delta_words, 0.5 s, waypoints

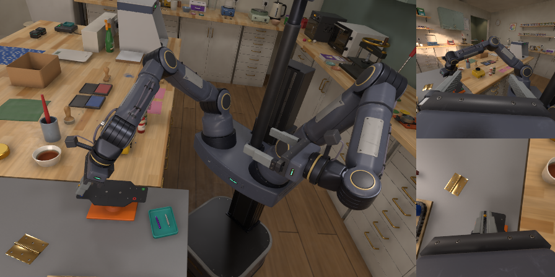R -282 611 524, -48 86 -15, -29 0 96, 5. L 186 361 513, -74 7 67, 67 3 74, 110. Camera 702, 8 59 81, 99 -14 0

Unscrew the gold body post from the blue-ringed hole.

R left 1 down 1 tipaway 1 ccw 53 close 5 L left 1 tipaway 0
